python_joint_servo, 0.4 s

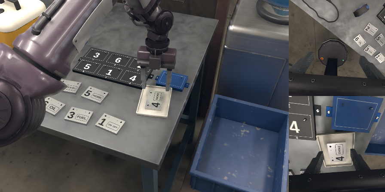R joints -46 135 -7 85 -41 45 -43, 398 -521 900, -24 10 -97, -37 -93 0, 63. L joints 158 -4 -135 96 -29 63 -163, 443 -31 1162, 0 0 -100, 0 -100 0, 110. Torso joints 728. Camera -236 -388 1536, 68 -10 -73, -19 -98 -4
right.servo_j([-0.796, 2.358, -0.129, 1.487, -0.711, 0.792, -0.753])
right.gripper.move(0.063)
left.servo_j([2.763, -0.067, -2.362, 1.667, -0.502, 1.103, -2.840])
left.gripper.move(0.110)
torso.move(0.728)

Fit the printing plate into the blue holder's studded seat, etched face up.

right.servo_j([-0.868, 2.332, -0.097, 1.471, -0.674, 0.751, -0.733])
left.servo_j([2.763, -0.066, -2.362, 1.668, -0.502, 1.102, -2.840])
